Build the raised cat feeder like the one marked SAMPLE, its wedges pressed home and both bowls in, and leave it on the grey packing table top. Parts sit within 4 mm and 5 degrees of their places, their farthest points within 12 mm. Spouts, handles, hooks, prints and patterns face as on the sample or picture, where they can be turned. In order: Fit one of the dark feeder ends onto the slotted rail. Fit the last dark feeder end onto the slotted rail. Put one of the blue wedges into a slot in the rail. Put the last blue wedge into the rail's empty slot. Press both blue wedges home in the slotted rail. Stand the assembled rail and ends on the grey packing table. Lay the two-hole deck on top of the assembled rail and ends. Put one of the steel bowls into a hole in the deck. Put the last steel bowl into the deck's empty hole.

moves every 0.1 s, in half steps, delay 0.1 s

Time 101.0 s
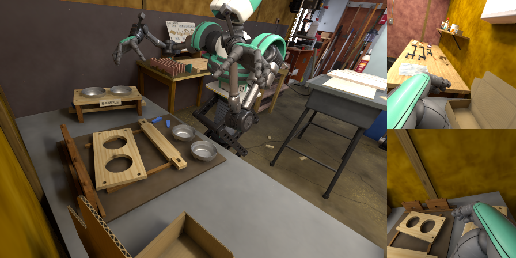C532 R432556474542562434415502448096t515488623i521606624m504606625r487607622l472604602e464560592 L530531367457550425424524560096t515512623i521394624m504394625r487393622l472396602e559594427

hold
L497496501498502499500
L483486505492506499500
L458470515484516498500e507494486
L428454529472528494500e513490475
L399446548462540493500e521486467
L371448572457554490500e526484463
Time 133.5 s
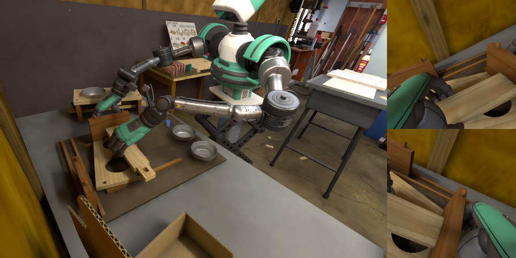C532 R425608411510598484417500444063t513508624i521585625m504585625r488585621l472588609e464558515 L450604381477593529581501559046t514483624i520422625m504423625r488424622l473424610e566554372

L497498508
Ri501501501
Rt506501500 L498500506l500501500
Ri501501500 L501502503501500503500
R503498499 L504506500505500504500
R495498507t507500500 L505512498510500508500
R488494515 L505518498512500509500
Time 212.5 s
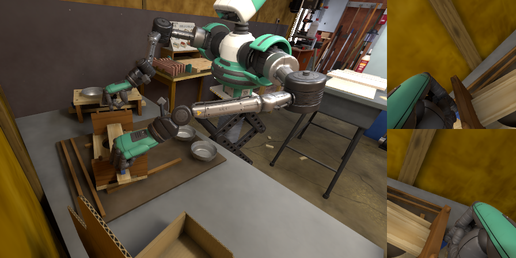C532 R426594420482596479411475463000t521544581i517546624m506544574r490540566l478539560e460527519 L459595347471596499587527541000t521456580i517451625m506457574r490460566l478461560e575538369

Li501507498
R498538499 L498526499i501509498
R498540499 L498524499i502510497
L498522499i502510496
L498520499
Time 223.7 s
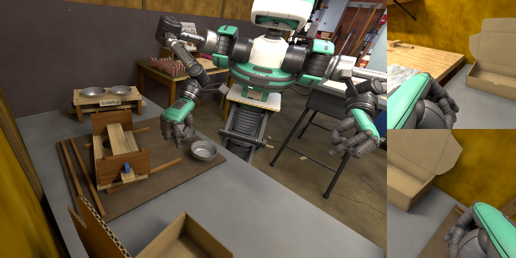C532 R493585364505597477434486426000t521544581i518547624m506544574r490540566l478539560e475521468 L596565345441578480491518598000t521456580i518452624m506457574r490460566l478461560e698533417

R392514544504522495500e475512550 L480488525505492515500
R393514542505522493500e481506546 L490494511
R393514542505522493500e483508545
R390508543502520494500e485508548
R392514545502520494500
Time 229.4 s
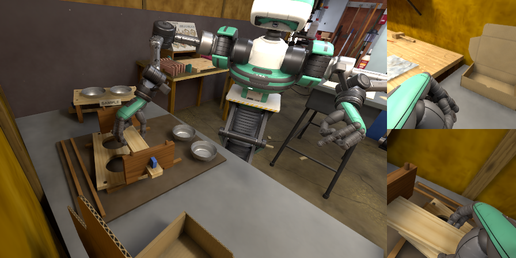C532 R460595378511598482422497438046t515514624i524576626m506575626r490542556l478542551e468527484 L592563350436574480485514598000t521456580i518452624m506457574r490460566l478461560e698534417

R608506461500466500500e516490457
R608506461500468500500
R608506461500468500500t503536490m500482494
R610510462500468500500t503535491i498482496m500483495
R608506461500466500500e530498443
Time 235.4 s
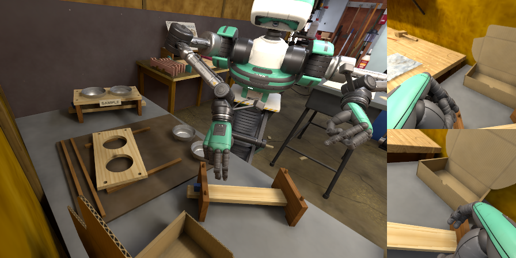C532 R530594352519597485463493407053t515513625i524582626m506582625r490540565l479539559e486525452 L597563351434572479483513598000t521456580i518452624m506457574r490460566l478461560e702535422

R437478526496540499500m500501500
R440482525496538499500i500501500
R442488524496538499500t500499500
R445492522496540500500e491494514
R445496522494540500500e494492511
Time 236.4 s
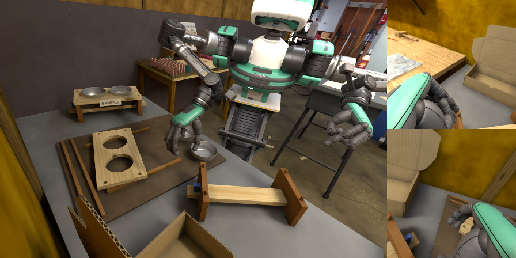C532 R500589363504594467412488453055t515512625i524582625m506582625r490540566l479539560e479523462 L597563351434572479483513598000t521456580i518452624m506457574r490460566l478461560e702534422

R451512518496540499500 L500498500
R451510518496540500500
R452512521496540500500
R450510520496540499500e501508496
R452512521496540499500e505504491
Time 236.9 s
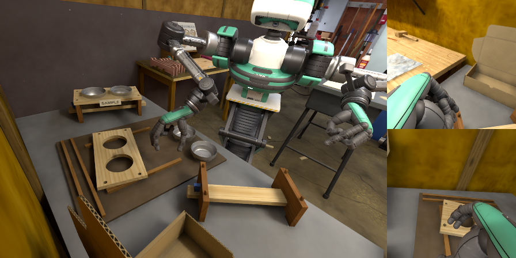C532 R487591367493593463402488486055t515512625i524582625m506582625r490540566l479539560e478526461 L597563351434572479483513598000t521456580i518452624m506457574r490460566l478461560e702535422

R451510518496540499500
R453512519496540499500
R451512518494540498500
R451512518494540500500
R451510518496540500500
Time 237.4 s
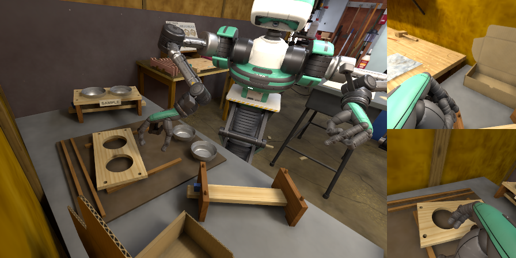C532 R474595372483592464403490521055t515512625i524582625m506582625r490540566l479539560e479528460 L597563351434572479483513598000t521456580i518452624m506457574r490460566l478461560e702535422

R451510518496538499500
R451510516496538499500e509506486
R451512518496540499500e509510488
R451510518496540499500e509514486
R451512518496540499500e509520488
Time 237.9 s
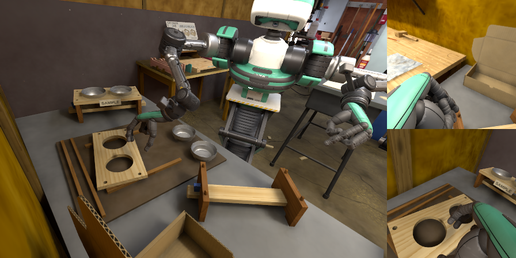C532 R461597377472590468416492553055t515512625i524582625m506582625r490540566l479539560e481531457 L597563351434572479483513598000t521456580i518452624m506457574r490460566l478461560e702535422

R450508516494540500500e512516485
R451512518494540500500
R450508516494538498500
R451512516496538499500
R458508515496532499500
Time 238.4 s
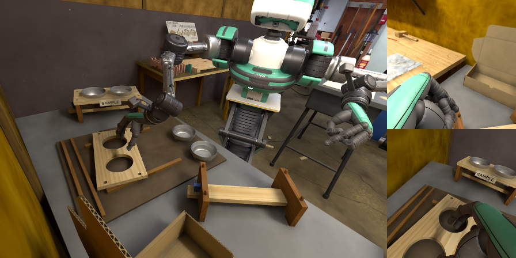C532 R449600382463590475439497579055t515512625i524582625m506582625r490540566l479539560e483536454 L597563351434572479483513598000t521456580i518452624m506457574r490460566l478461560e702535422

R471508510498524499500
R483502506498514499500
hold
R499498502499502502500
hold
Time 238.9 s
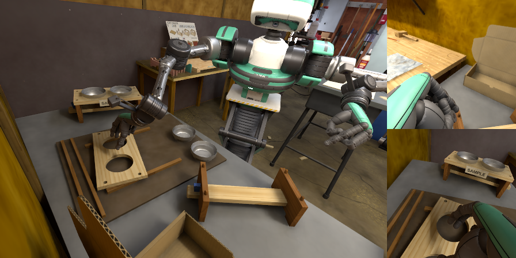C532 R442602384460590481455499589055t515512625i524582625m506582625r490540566l479539560e487540451 L597563351434572479483513598000t521456580i518452624m506457574r490460566l478461560e702535422

hold
R498512499
R498528499
R497548501501498498500
R498560499
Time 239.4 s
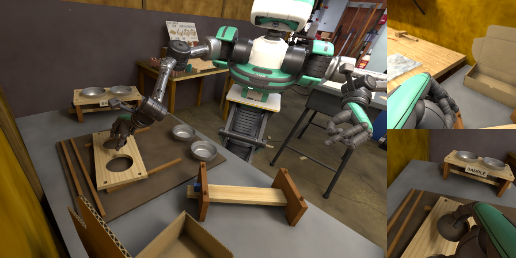C532 R441604384459589481455499589055t515512625i524582625m506582625r490540566l479539560e487541450 L597563351434572479483513598000t521456580i518452624m506457574r490460566l478461560e702535422

R497556501
R500540500
R500518500
hold
hold
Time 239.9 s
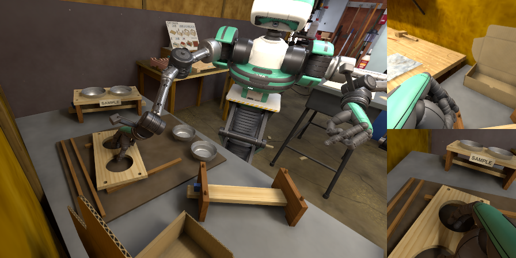C532 R441616384460590481454499589055t515512625i524582625m506582625r490540566l479539560e490548448 L597563351434572479483513598000t521456580i518452624m506457574r490460566l478461560e702535422

Rt500503500i500497500m500497500
R500500500t500508500i500492500m500492500
Rt500512500i500488500m500488500
Rt500511500i500488500m500488500
Rt500511500i500489500m500489500
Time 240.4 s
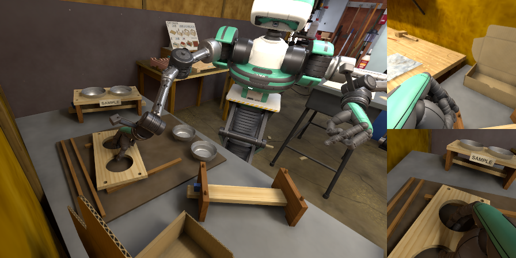C532 R441616384460590481454499589037t515521625i524572625m506572625r490540566l479539560e491548448 L597563351434572479483513598000t521456580i518452624m506457574r490460566l478461560e702535422

Rt500503500i500496500m500495500
Rt500507498m500497498l500500499
Rt502524492i498491497m499490495r500500497l500500498
Rt504539484i498483494m499483492l501500497
Rt505541481i497480493m499480491r500500497
Rt505541481i497478492m499478490r500500497l501501497
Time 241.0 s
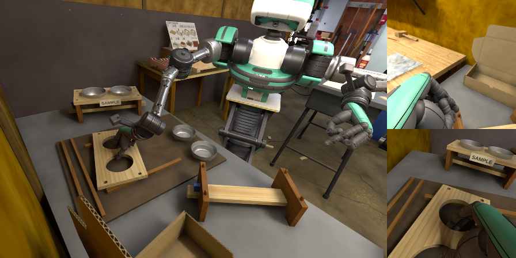C532 R441616384460590481454499589027t515526624i523568625m506567625r490540564l479539558e491548448 L597563351434572479483513598000t521456580i518452624m506457574r490460566l478461560e702535422

Rr500500497
R502496501r500500497l500500498
R500488500t505540482m499479491r500500497l500500498
R500476500t505539483i499479493l500500498
R500458500t505538483r500501497l500501498e488470504
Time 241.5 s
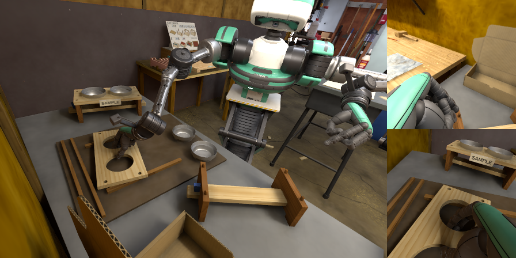C532 R441615384460590481454499589026t515526624i522568625m506567625r491540560l479540554e490547448 L597563351434572479483513598000t521456580i518452624m506457574r490460566l478461560e702535422

R504444501t504537484i498480494m500480492l500501498
R520440497500494500500t504536485i497481494m500481492
R546448491500486500500t504535486r499501499l500501499
R572454484500478500500t504533487i498482494m499482492l500501499
R590458480500474500500t504532487r499501499
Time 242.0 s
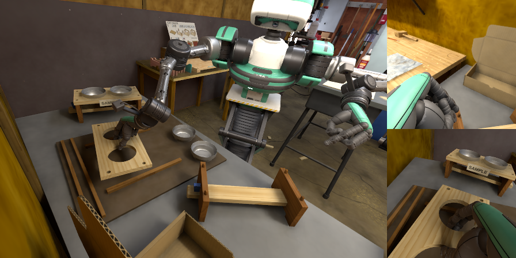C532 R445604383461590479450499587026t515526624i523568625m506567625r490541557l478541552e486539451 L597563351434572479483513598000t521456580i518452624m506457574r490460566l478461560e702535422

R603460476500470500500t503531488i498483495m499483493r500502499e497470501
R604462477502470501500e506468496
R607464475501468498500e510472491
R607470475501468498500e512480490
R609476476501466498500e520482482
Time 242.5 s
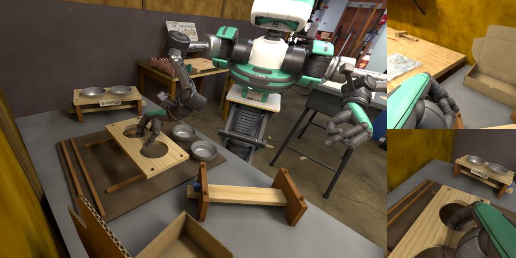C532 R470594377467590470430498572027t515526624i523568625m506567625r490543556l478542551e485532452 L597563351434572479483513598000t521456580i518452624m506457574r490460566l478461560e702535422

R607480475500466500500
R610482474500466500500
R610486474500468500500
R610486474501468498500e536490471
R610486474501466498500e538486471
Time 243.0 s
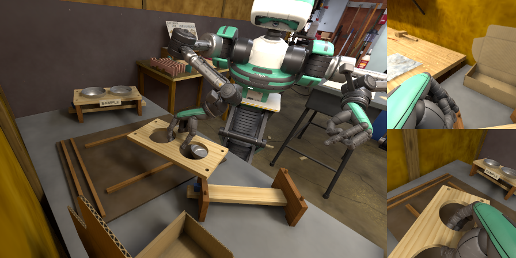C532 R498589370477590462413498548026t515526624i523568626m506567625r490543556l478542551e491529447 L597563351434572479483513598000t521456580i518452624m506457574r490460566l478461560e702534422

R610486474500466500500e543488471
R610486474500466500500e545492472
R610486474500468500500e546494474
R608486474500466500500e548494475
R605488475500468500500e549492477
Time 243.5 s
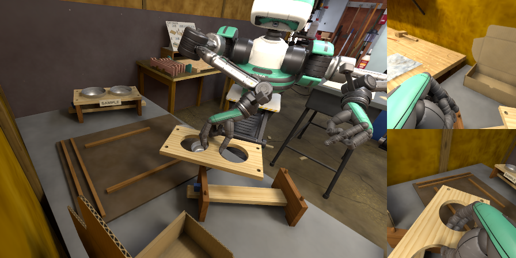C532 R526586363489590458402498521026t515526624i523568626m506567625r490543556l478542551e502526439 L597563351434572479483513598000t521456580i518452624m506457574r490460566l478461560e702535422

R598488476499470497500
R579502482499476497500
R556514487500482500500
R528526493500490500500
R511526498
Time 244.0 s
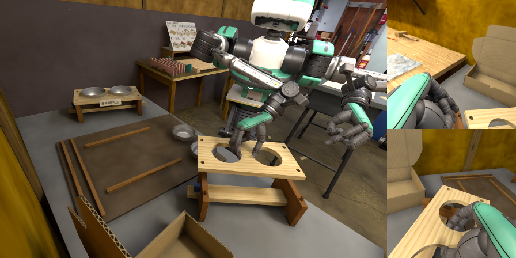C532 R548586358499590457400498498026t515526624i523568626m506567625r490543556l478542551e513527434 L597563351434572479483513598000t521456580i518452624m506457574r490460566l478461560e702535422

R502518501
R499506502
hold
Rt503530489i499483494
hold
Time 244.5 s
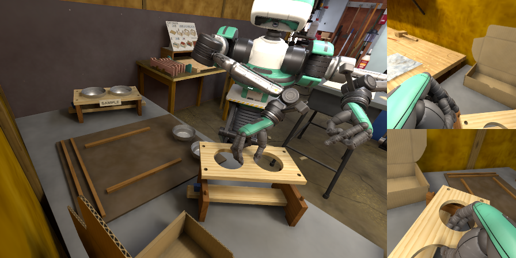C532 R550590357500590456400498497026t515526624i523568626m506567625r490543556l478542551e514529434 L597563351434572479483513598000t521456580i518452624m506457574r490460566l478461560e702535422

R500498494
R502500482
R505500463497500501500
R507500445497500503500
R505506446497500503500
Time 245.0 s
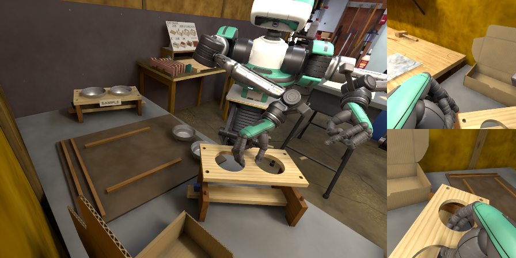C532 R550590354500590456400498497026t514525624i524567625m506567625r490543556l478542551e517530433 L597563351434572479483513598000t521456580i518452624m506457574r490460566l478461560e702535422

R504516465e529526491
R500516487e510522497
R499508497
hold
hold
